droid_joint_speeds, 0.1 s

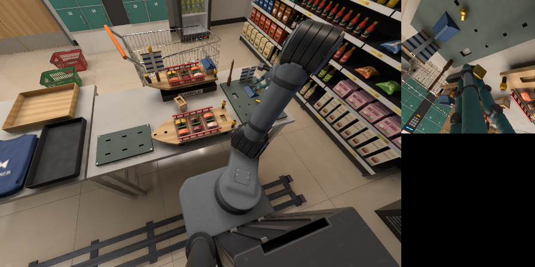R joints 35 23 12 119 37 47 -21, 517 -337 196, 58 0 -81, -81 -7 -58, 25. Torso joints 723. Base. Camera 6 148 726, 50 -16 -85, -30 -95 0

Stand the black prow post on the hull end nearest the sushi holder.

[-0.01, 0.00, -0.02, 0.02, 0.00, -0.01, 0.01, 1.00, 0.000, 0.000, 0.038, 0.00]
